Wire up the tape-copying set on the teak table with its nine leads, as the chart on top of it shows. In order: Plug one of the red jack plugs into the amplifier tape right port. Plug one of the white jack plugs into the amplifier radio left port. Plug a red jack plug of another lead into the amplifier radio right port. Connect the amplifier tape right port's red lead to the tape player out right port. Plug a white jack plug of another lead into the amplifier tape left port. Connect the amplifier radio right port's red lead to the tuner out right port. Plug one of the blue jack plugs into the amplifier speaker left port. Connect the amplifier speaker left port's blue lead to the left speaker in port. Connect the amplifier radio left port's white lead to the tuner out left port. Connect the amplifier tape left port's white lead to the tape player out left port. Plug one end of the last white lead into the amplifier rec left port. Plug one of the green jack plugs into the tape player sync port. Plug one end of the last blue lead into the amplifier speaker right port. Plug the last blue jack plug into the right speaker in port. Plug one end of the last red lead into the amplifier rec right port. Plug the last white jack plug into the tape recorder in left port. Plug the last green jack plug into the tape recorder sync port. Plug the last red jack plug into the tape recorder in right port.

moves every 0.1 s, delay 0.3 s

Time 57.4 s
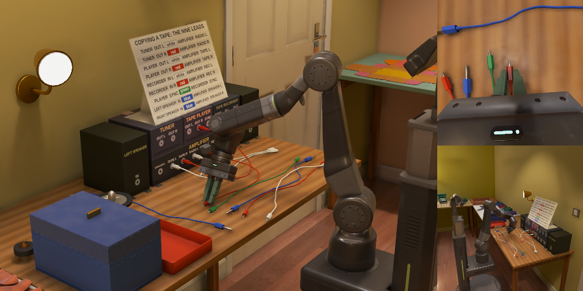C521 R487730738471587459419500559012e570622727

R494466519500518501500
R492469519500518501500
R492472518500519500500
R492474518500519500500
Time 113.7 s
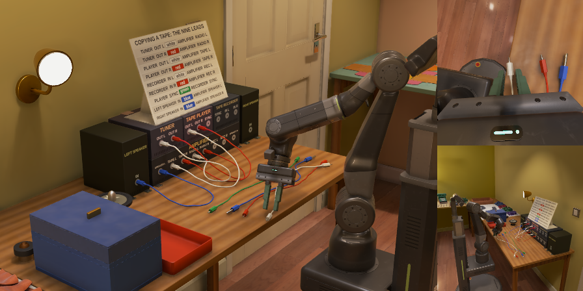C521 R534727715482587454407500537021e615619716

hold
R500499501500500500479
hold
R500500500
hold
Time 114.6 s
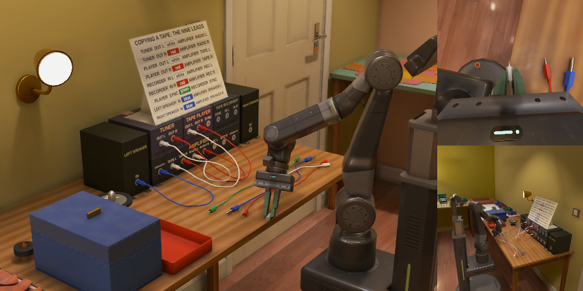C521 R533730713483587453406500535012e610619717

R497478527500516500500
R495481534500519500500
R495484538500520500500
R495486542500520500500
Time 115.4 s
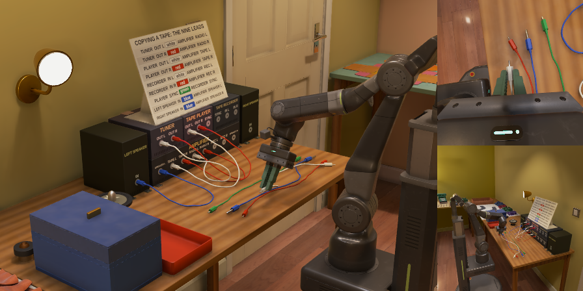C521 R531716735465586464429500570011e619620710

R494490550500519500500
R493491551500520500500
R492492551500520500500
R491494551501520500500
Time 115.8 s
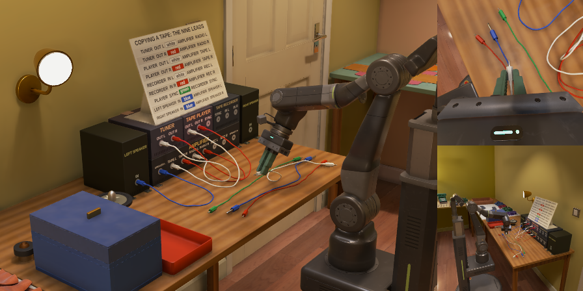C521 R528711756456586475451500587011e612620708

R490496551501520500500
R488498550500520500500
R487500549500520500500
R485502548501520500500
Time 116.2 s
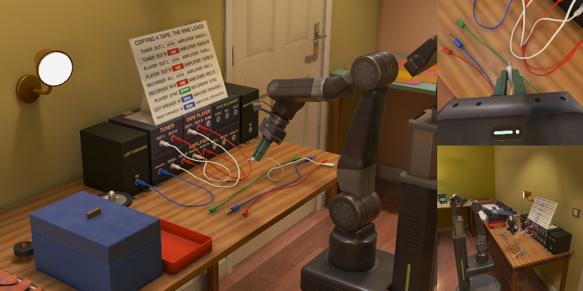C521 R525708778450586489479500598011e603618713

R484504547501520500500
R482506546501520500500
R481508544501520500500
R479511541500520500500
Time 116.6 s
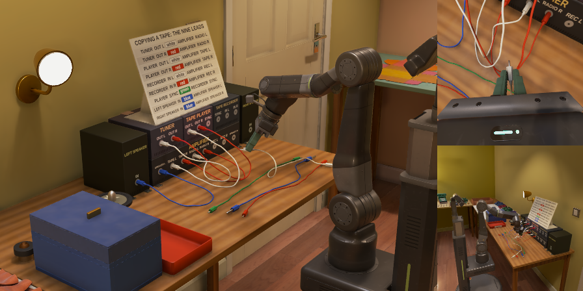C521 R519709799450586504508500600011e594618723

R477514540500520501500
R475517538501519501500
R474518534501518500500
R477515525501515500500
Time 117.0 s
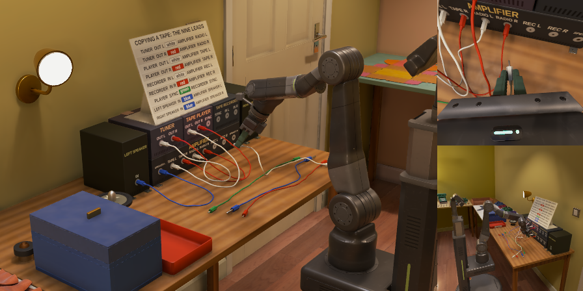C521 R511713818453587518537501593011e584620734

R483512516501510500500
R491506507501505500500
hold
hold
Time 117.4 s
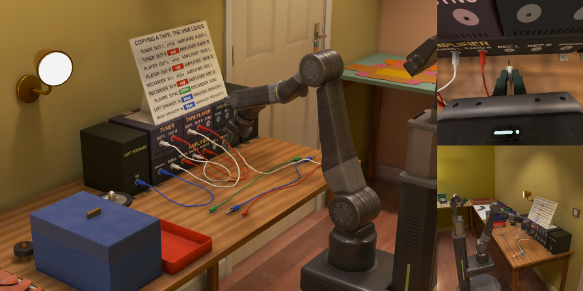C521 R501720831459586529558500581011e572625745

R501500498
R500500499
R496500502499500500500
R492499505
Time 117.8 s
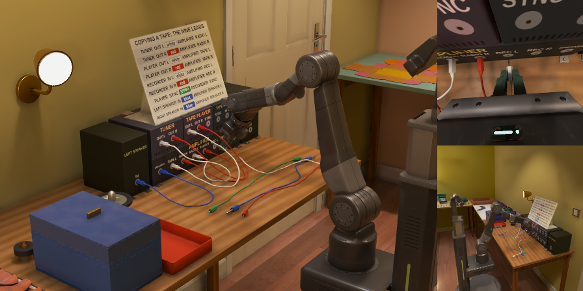C521 R500721832460586531561500580011e569626747

R491500506
R491499506
R490499507501500501500
R488500508502500502500
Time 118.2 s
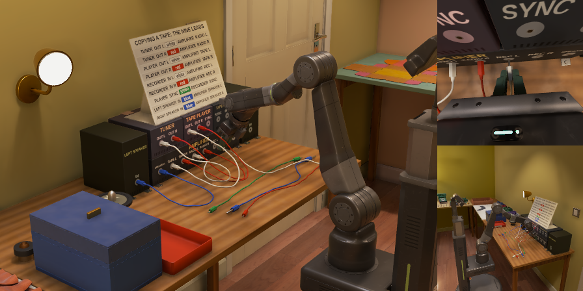C521 R497721834460587530561500580011e568626748

R488500509503500503500
R485500511503500504500
R488499509503500504500
hold
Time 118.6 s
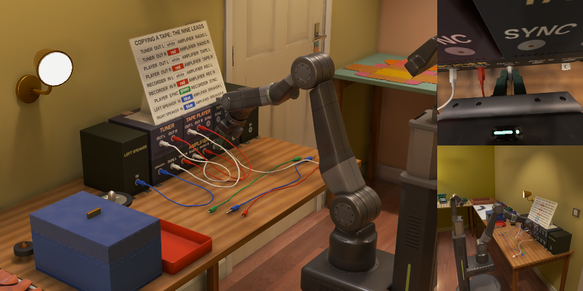C521 R495721835460587530561500580011e566628750

hold
hold
hold
hold
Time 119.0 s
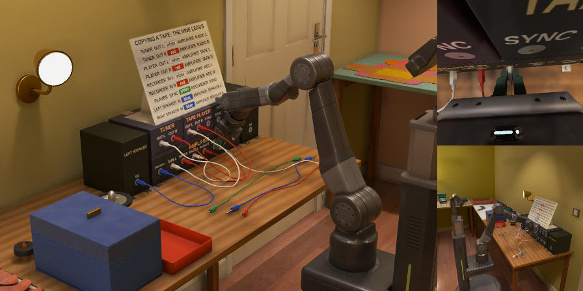C521 R495721836460587530561500579011e565628751

hold
hold
hold
hold
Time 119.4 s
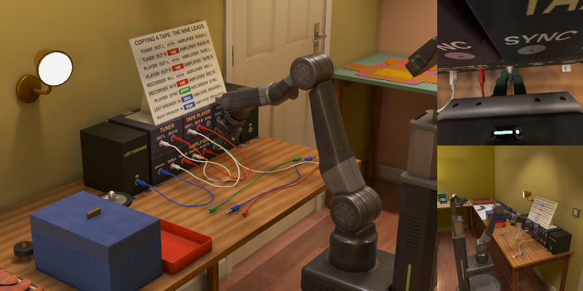C521 R495721836460587530561500579011e565628751

hold
hold
hold
R488500508
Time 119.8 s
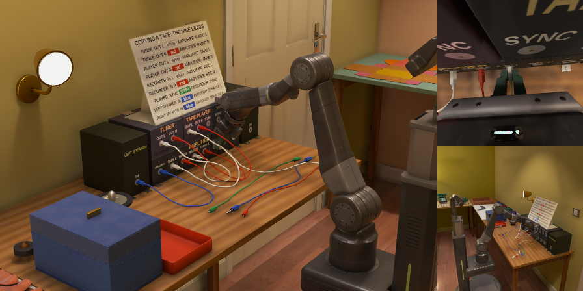C521 R495721836460587530561500579011e565628751

R491500506503500503500
R494500504502500502500
R497500502501499501500
R499500500500499500510
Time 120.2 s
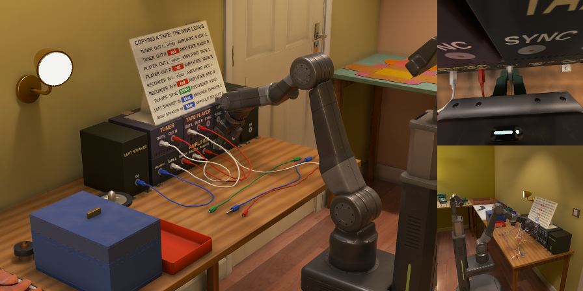C521 R495721836460587530561500579011e565628751

R499500500
hold
hold
R501498499
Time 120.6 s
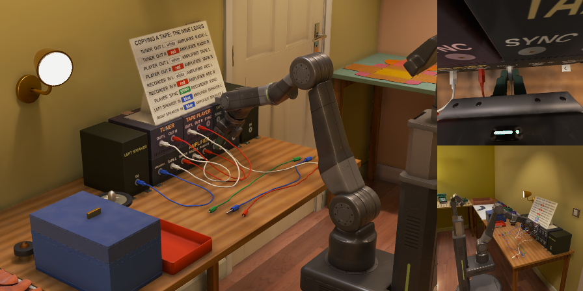C521 R495721836461587529561500580011e565628750

R505490496500502501500
R511482494500504500500
R520481493501510500500
R528486494500516500500
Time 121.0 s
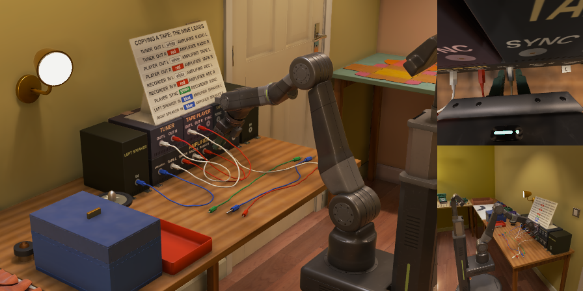C521 R495721836460587530561500580021e565628750

R531493495500519500500
R531498497500519500500
R530501497500519500500
R530502498500520500500
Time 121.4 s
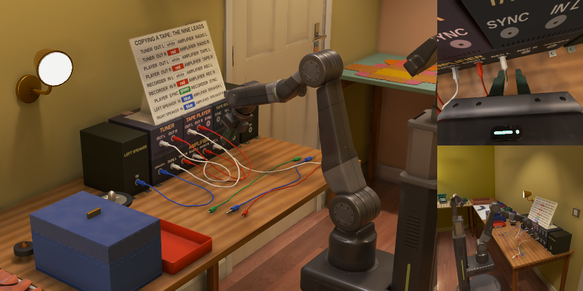C521 R504714833466587536574501568021e571624744

R528503498500520500500
R527503499500520500500
R527503499500520499500
R526503498500520499500
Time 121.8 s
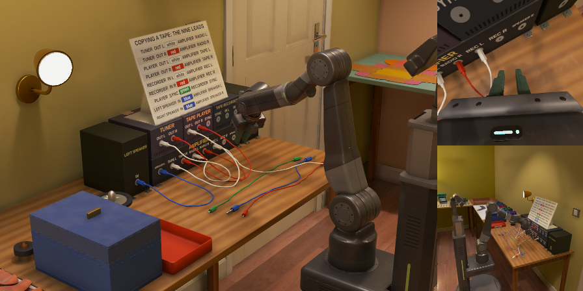C521 R517715832477587545590501544021e577622739

R526502498500520500500
R526502498500519500500
R525502498500519500500
R525502497500520500500
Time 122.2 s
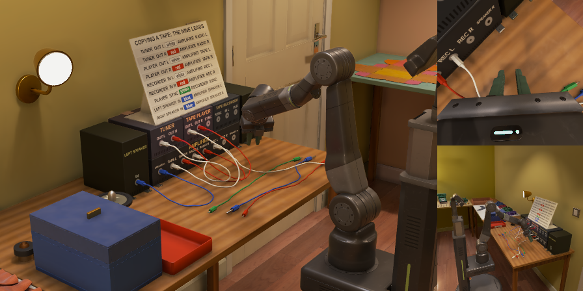C521 R528716832492587549599500516021e579621738

R525501497500520500500
R526500497500520499500
R526500497500519499500
R526501497500519500500
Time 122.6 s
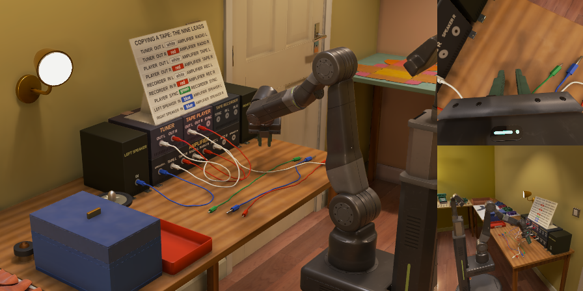C521 R538717831506587549599501487021e580621737

R526501497500520500500
R526502497500520500500
R525503498500519500500
R525504498500519500500
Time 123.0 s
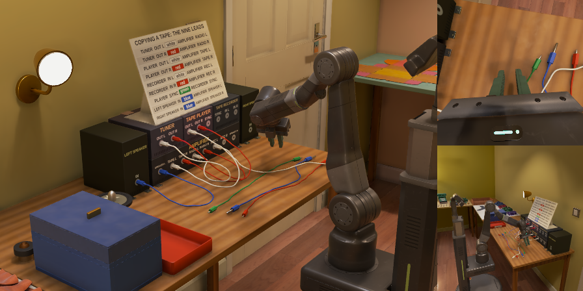C521 R549718830520587545592500460021e581621737

R523507498500519499500
R519509499500518499500
R513509500500514500500
R507507500500510500500
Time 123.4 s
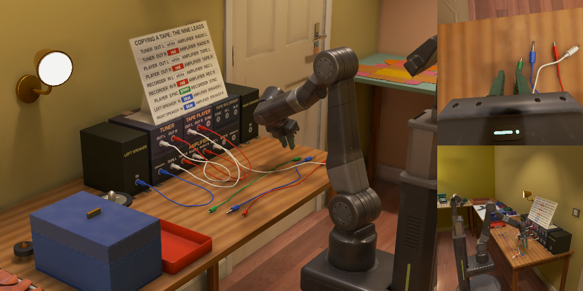C521 R560719829532587538576500435021e581621739

R503504500
hold
R501499499500500500500
hold
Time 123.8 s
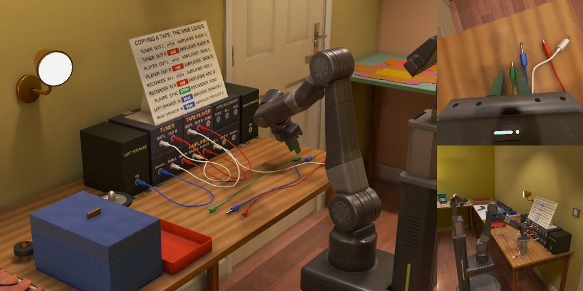C521 R565723829539587531563500422021e579622743

R500501499
R501507499500501500500
R503514499500503500500
R503517498500503500500
R503516498500503500500
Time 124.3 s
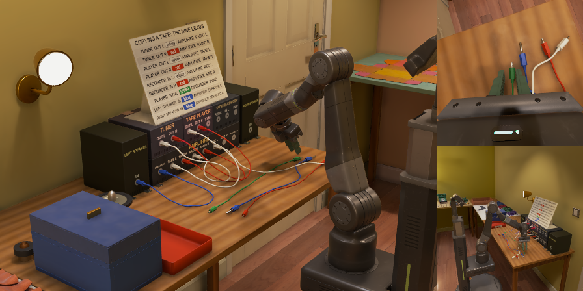C521 R565723829539587531562500422021e578623743

R502509498
R501503499
hold
R500499500501500500479
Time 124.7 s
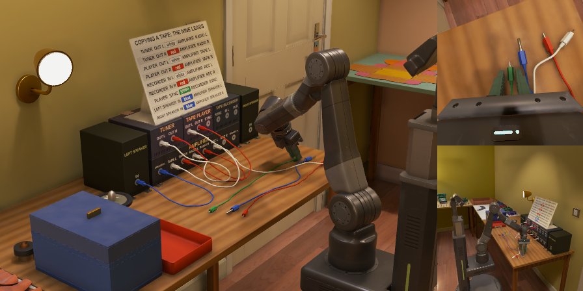C521 R566730829540587529559500419021e576624747

hold
R500499499500500500500
hold
hold
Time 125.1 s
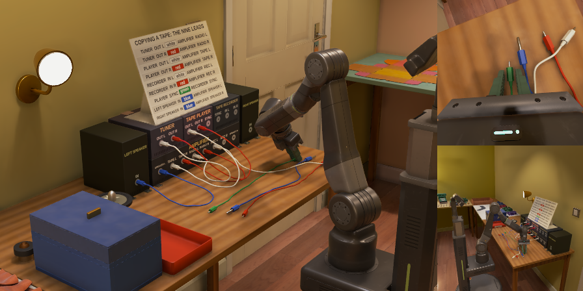C521 R566730829541587529559500419021e576624747

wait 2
R500493499500498500500
R498485499500495500500
R494478498500489500500
R489475497500485500500
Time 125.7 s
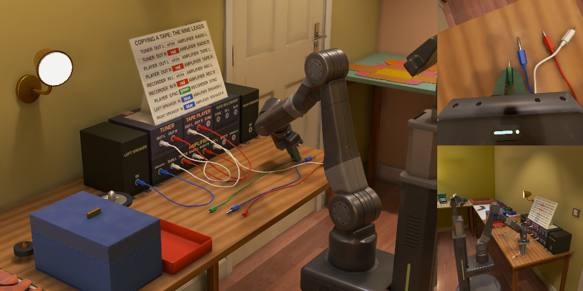C521 R566730829541587529559500419011e576624747

R485474496500482500500
R482475497500481500500
R481476498500482500500
R480476498500482501500
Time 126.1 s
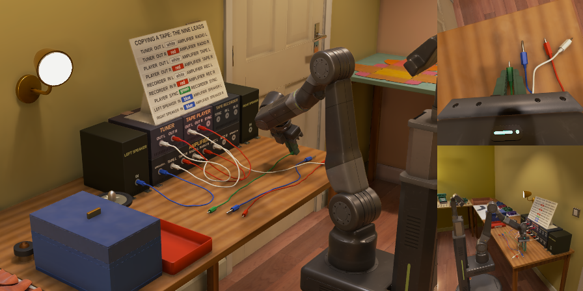C521 R564722828536587535570500428011e580622741

R479477498500481501500
R478478498501481500500
R477479498501482500500
R476480498500482500500
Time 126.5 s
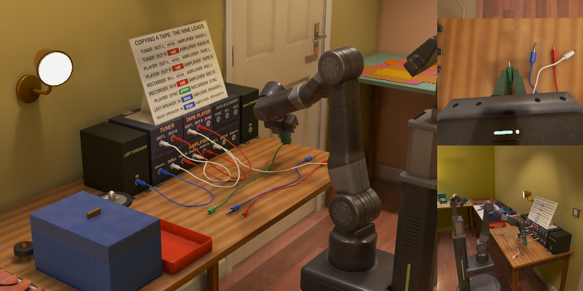C521 R555712827525587543586500450011e585620733

R475481499500481500500
R475482499500481500500
R475483498500482500500
R473484498500482501500
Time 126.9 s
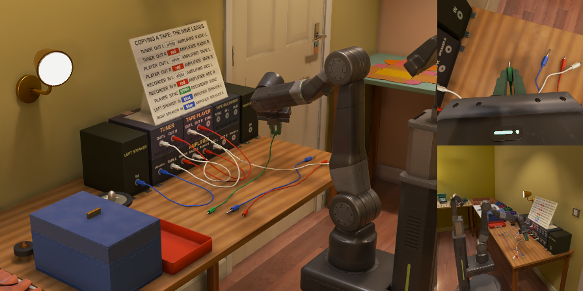C521 R546703827513586549597500475011e588619729

R472486497500481501500
R472487497500481500500
R471489497500482500500
R470492497500482500500
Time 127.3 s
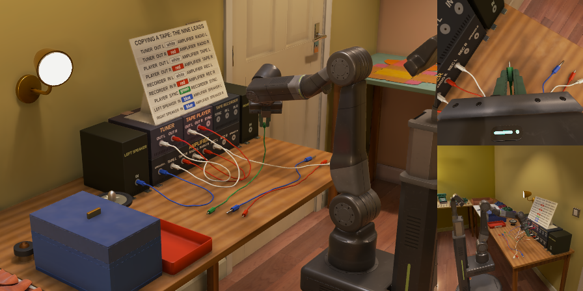C521 R536697826501586550600500499011e589619727

R469494497500481500500
R468496496500481501500
R467499496500482501500
R468502496500482500500
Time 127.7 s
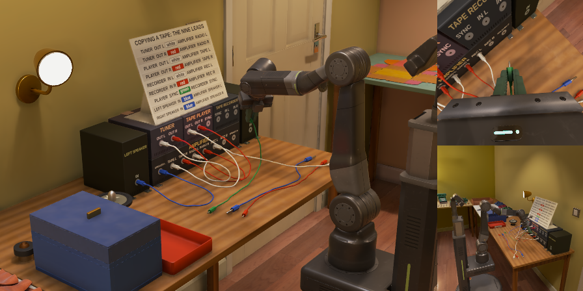C521 R522691825485587548596500530011e587619728

R469505497500481500500
R471507498500481501500
R475509501500482501500
R479509503500484500500
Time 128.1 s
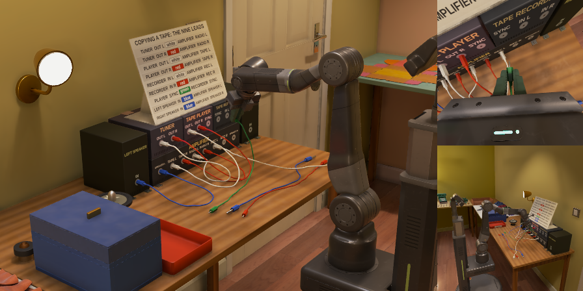C521 R508691824473587542584500554011e583620731

R486508503500488500500
R492505502500492500500
R498501501501496501500
R500500500
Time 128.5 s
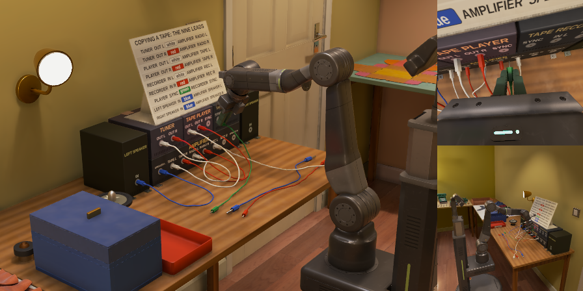C521 R498694824463586534569500573011e577621736

hold
hold
hold
hold
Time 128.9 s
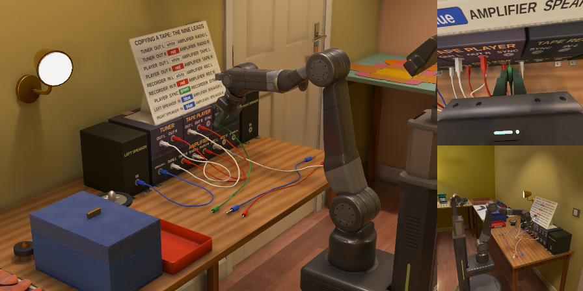C521 R494696825460586531561500579011e575622738

R502499499
R502499498
hold
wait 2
R496499504
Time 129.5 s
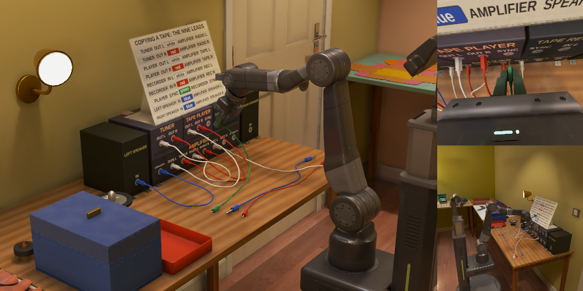C521 R495696825459586531561500579011e576622737

R491499507501500502500
R489500508
R491499507
R491499506501500501500
R490499508502500502500
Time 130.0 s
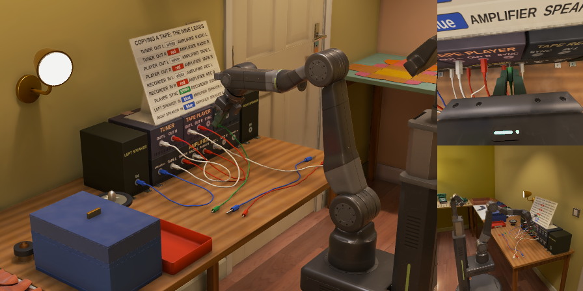C521 R493696826459586531561500579011e574622739

R489498508503500503500
R488498510503500504500
R489498508503500504500
hold
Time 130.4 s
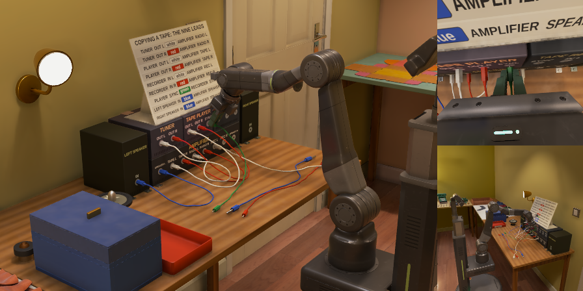C521 R490697828458585532561500579011e571624741

hold
R492498506503500503500
R495498504502500502500
R498498502501500501500
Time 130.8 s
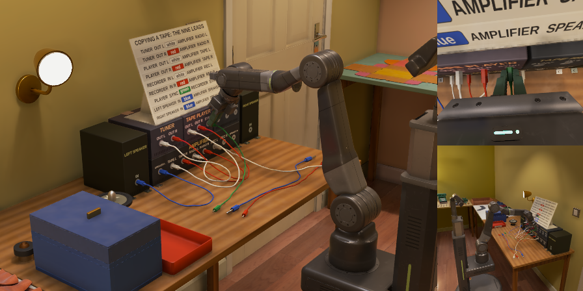C521 R489697829458585531561500580011e570624742

R500498500500500501512
hold
R499499500501500501500
hold
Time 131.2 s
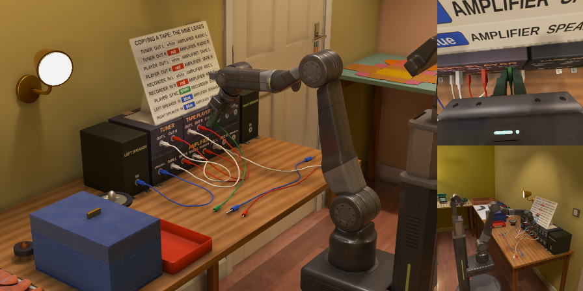C521 R489697829459586531561500580011e571624742

hold
hold
R502497499
R505490496500499500500
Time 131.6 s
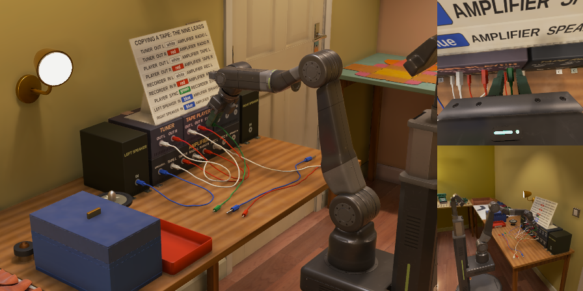C521 R489696829459586531561500580023e571624742

R508483492500497500500
R511481482500491500500
R512483472500485500500
R512489465500482500500
